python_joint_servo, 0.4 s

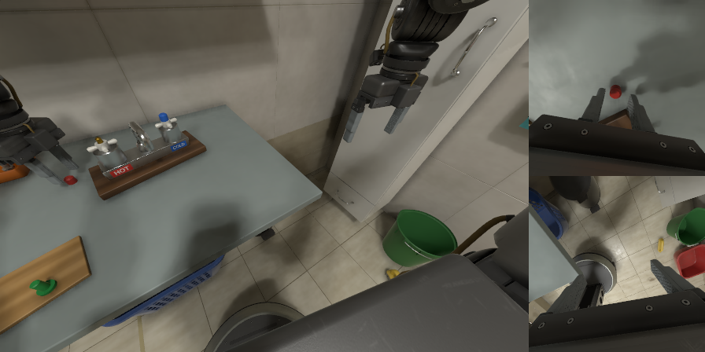R joints -14 141 31 118 -68 46 148, 400 -376 118, 0 0 -100, 0 -100 0, 110. L joints 133 27 -142 82 -67 41 -153, 583 357 34, 0 -1 -100, 95 -31 0, 40. Torso joints 465. Base. Head -18 45. Camera 127 -25 343, 67 -22 -71, -31 -95 0
right.servo_j([-0.239, 2.459, 0.538, 2.065, -1.189, 0.798, 2.588])
right.gripper.move(0.110)
left.servo_j([2.325, 0.478, -2.481, 1.430, -1.165, 0.722, -2.666])
left.gripper.move(0.040)
torso.move(0.465)
base.move(0.000, 0.000, 0.000)
head.move(-0.313, 0.794)

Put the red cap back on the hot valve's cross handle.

right.servo_j([-0.238, 2.458, 0.537, 2.064, -1.190, 0.798, 2.587])
left.servo_j([2.280, 0.517, -2.413, 1.448, -1.206, 0.657, -2.668])
